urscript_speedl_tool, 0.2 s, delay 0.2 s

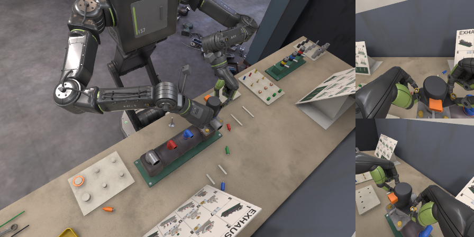R 130 605 394, 18 90 41, 91 0 -41, 1, tips 15 35 124, 16 59 125, 7 44 65, -10 41 58, -21 41 52. L 208 605 457, -18 90 -41, -91 1 41, 2, tips 15 -34 124, 16 -59 125, 7 -45 65, -10 -41 58, -22 -41 53. Base. Camera 821, 5 85 53, 100 -6 0

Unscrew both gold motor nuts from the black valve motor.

speedl(in_tool([0.002, 0.003, 0.000, 0.00, 0.00, 0.00]), a=5) # right
rq_move(255) # right
set_thumb([0.000, 0.000, 0.000]) # right
set_index([0.000, 0.000, 0.000]) # right
set_middle([0.000, 0.000, 0.000]) # right
set_ring([0.000, 0.000, 0.000]) # right
set_little([0.000, 0.000, 0.000]) # right
speedl(in_tool([0.000, 0.000, 0.000, 0.00, 0.00, 0.00]), a=5) # left
rq_move(255) # left
set_thumb([0.000, -0.010, 0.001]) # left
set_index([0.000, 0.005, -0.002]) # left
set_middle([0.000, 0.000, 0.000]) # left
set_ring([0.000, 0.000, 0.000]) # left
set_little([0.000, 0.000, 0.000]) # left
set_base([0.000, 0.000, 0.00])
